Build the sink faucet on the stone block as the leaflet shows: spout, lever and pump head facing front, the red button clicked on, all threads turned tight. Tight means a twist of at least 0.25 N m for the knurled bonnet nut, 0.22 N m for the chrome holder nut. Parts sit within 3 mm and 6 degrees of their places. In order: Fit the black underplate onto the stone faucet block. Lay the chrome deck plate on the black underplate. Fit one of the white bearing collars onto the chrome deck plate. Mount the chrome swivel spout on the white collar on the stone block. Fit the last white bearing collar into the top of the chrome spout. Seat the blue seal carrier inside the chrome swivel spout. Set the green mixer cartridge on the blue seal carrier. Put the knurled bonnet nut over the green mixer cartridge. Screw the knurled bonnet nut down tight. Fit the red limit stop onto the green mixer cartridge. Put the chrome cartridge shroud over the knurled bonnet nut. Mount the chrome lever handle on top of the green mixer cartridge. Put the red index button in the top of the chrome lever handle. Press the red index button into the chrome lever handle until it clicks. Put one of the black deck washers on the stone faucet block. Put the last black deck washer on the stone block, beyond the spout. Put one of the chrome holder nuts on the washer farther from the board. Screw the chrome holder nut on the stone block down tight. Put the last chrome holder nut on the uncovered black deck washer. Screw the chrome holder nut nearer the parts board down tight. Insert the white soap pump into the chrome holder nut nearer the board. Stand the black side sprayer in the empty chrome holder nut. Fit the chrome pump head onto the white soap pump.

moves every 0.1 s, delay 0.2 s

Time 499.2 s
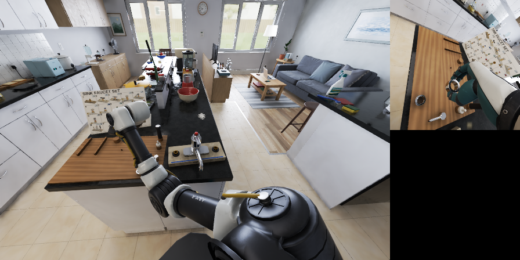C539 R419611368500600500412500547029t515523624i523568625m506568625r490543556l478542551e475607303 E458538

B476456521
B477458520
B478458520
B479460520
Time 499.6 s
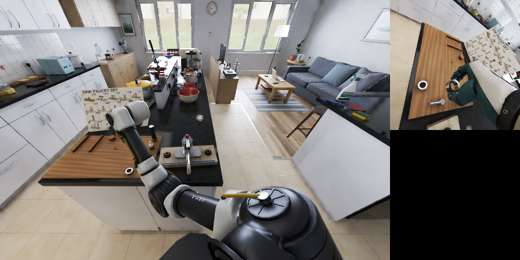C539 R419611368499600500412500547029t515523624i523568625m506568625r490543556l478542551e475607303 E458538

B480462519
B481464517
B482466516
B482468516
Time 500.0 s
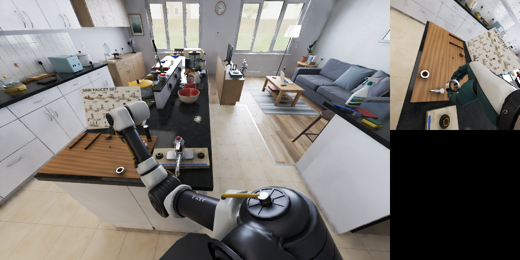C539 R419611368500600500412499547029t515523624i523568625m506568625r490543556l478542551e475607303 E458538

B483470515
B485472513
B487475512
B488477511
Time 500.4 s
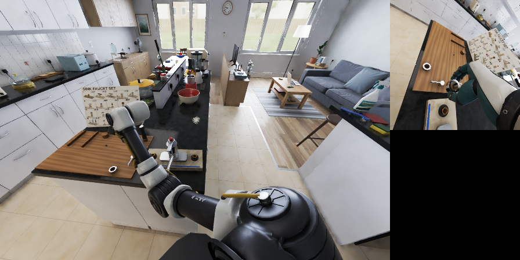C539 R419611368500600500412500547029t515523624i523568625m506568625r490543556l478542551e475607303 E458538

B489480510
B491483508
B493486507
B494489505
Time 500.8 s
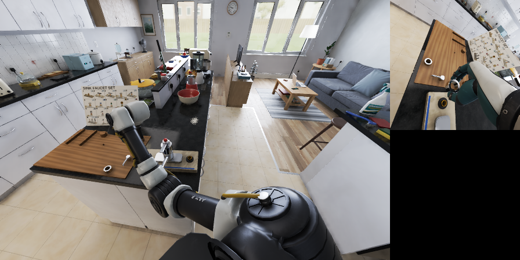C539 R419611368500600500412500547029t515523624i523568625m506568625r490543556l478542551e475607303 E458538

B495493504
B497496502
hold
hold
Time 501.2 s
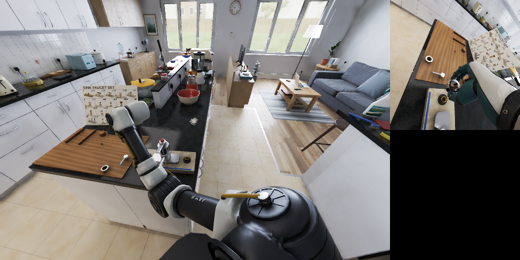C539 R419611368499600500412499547029t515523624i523568625m506568625r490543556l478542551e474607303 E458538

hold
hold
hold
hold
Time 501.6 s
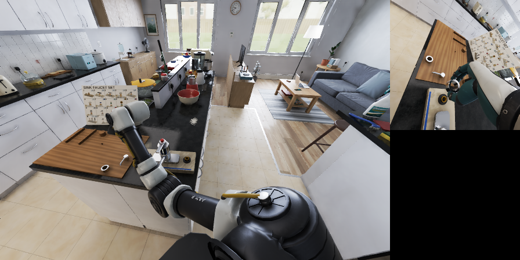C539 R419611368500600500412500547029t515523624i523568625m506568625r490543556l478542551e475607303 E458538

hold
hold
hold
R510495507500495500500
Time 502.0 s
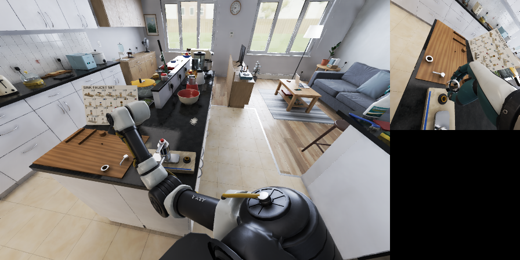C539 R419611368500600500412499547029t515523624i523568625m506568625r490543556l478542551e475607303 E458538

R521492518500490500500
R534488530500485500500
R540487535500482500500
R544485538500480500500
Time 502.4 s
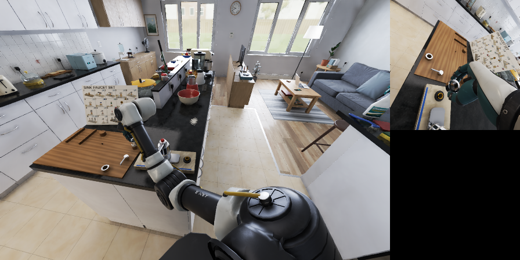C538 R425609373500600500408500539029t515523624i523568625m506568625r490543556l478542551e479607309 E458538

R544486537500479500500
R546488533500479500500t503527491
R547491525500478501500
R549494504500477501500
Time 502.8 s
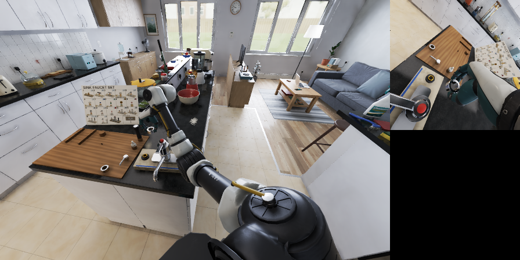C539 R442605388500600500401500511029t515523624i523568625m506568625r490543556l478542551e495600327 E458538

R551496482500477500500
R551498466500478500500
R549499461500479500500
R547506461499479500500
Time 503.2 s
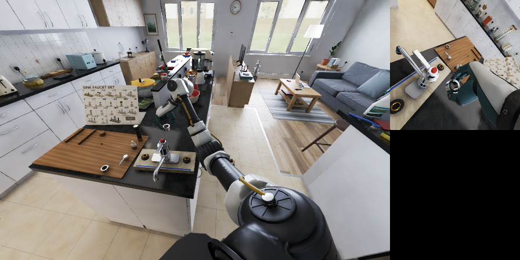C539 R462603388500600501402500479029t515523624i523568625m506568625r490543556l478542551e512596336 E458538

R544515463499480499500
R534530471499485499500
R524544479499489500500
R512554487498494500500
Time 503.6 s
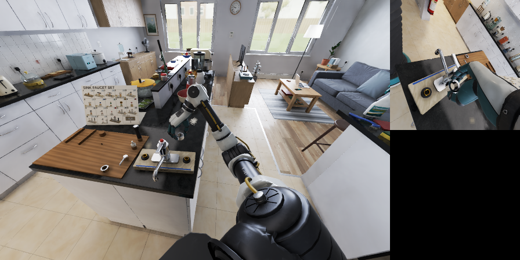C539 R481607374500600501412501453029t515523624i523568625m506568625r490543556l478542551e538600335 E458538

R504553494499498500500
R500544498
R500531499
R500516498
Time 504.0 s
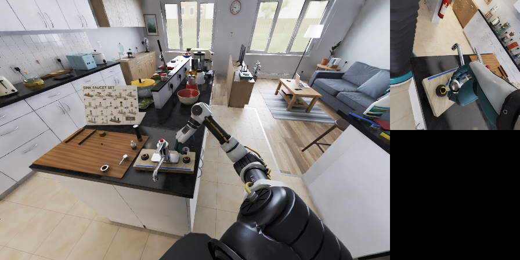C539 R485629370500600500415500447029t515523624i523568625m506568625r490543556l478542551e549605327 E458538

R499505498
hold
hold
hold
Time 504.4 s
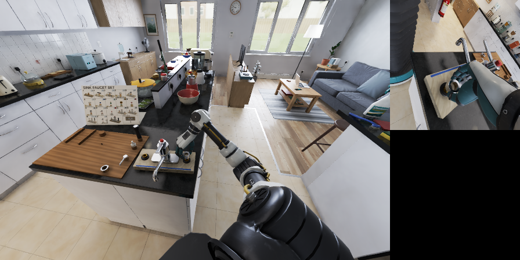C539 R485635370500600500415500447029t515523624i523568625m506568625r490543556l478542551e549609325 E458538

hold
hold
R499497499
hold
R499498499
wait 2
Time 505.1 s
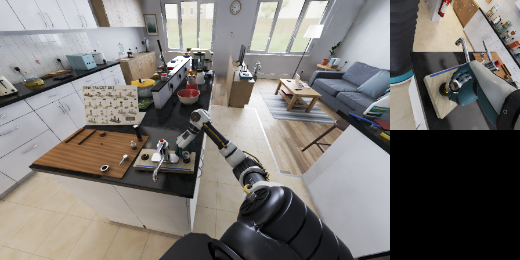C539 R485635370500600500415500447029t515523624i523568625m506568625r490543556l478542551e549609325 E458538

hold
R501504499
R501510500
R501511500
R500507499
R500505499
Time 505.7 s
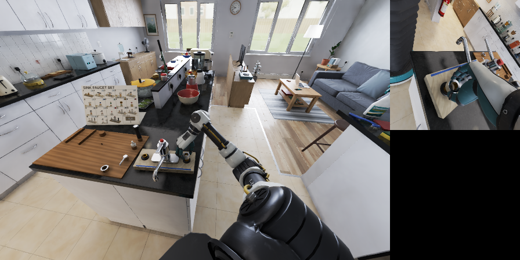C539 R485637370500600500415500447029t515523624i523568625m506568625r490543556l478542551e548610324 E458538

R499505498
hold
hold
R500499500
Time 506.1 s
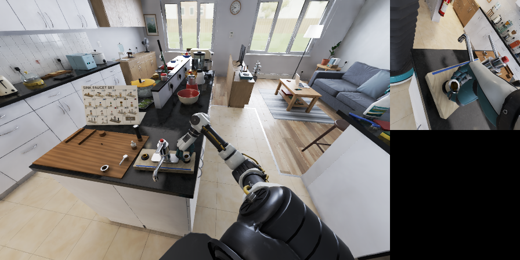C539 R486640370500600500415500447029t515523624i523568625m506568625r490543556l478542551e548611323 E458538

hold
hold
R499499499500513499500t502529491i498484495m500486495
R499499499500528499500i498483495
R499499499501541500500
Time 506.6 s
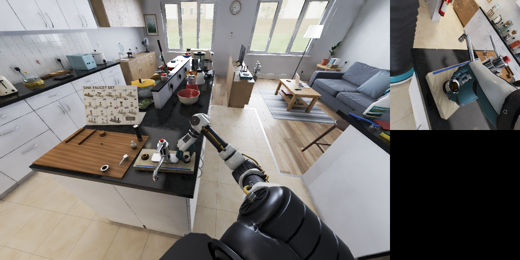C539 R486641370500600500415500448029t515523624i523568625m506568625r490543556l478542551e548611323 E458538

R499499500501548500500
R499499500500551500500
R499499500500552500500
R499499500501551500500
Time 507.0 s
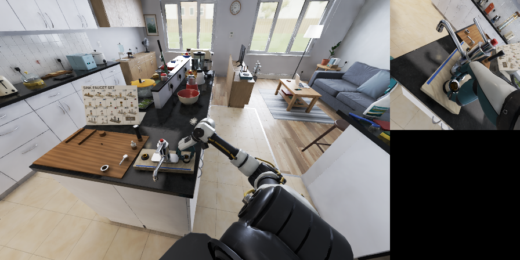C539 R485641371501600500400501503029t515523624i523568625m506568625r490543556l478542551e562609318 E458538

R499499500501551500500
R499499501501552500500
R499499501500552500500t503530490i498484495
R500499501500552499500
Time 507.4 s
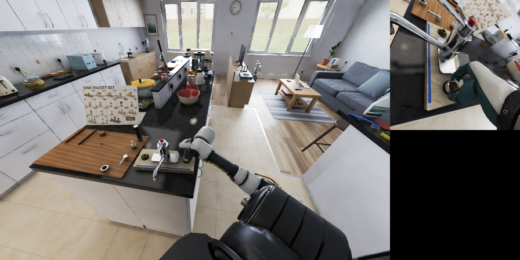C539 R485641371500600500427500568029t515523624i523567625m506568625r490543556l478542551e562618307 E458538

R500499500500551499500
R500499500500545498500
R500499500500537498500
R500498500500523499500
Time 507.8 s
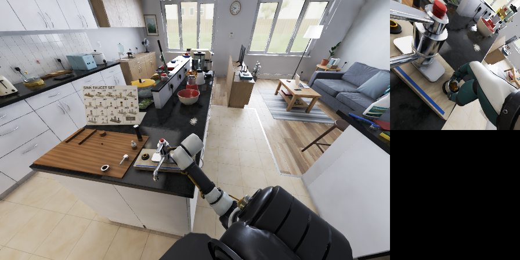C538 R486641371499600500489500599029t515523624i524567625m506568625r490543556l478542551e534633293 E458538

hold
hold
Rt505531490
hold
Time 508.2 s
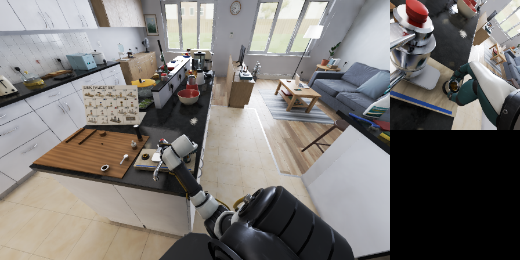C538 R486641371499600500517500599029t514523624i524567625m506567625r490543556l478542551e521634290 E458538

R499499500t502516496i499492498m500493498
Rt499500500i500499500m500500501
R499499500500498499500t499498500i500502500m500502500
Rt499497500i500504500m500504500
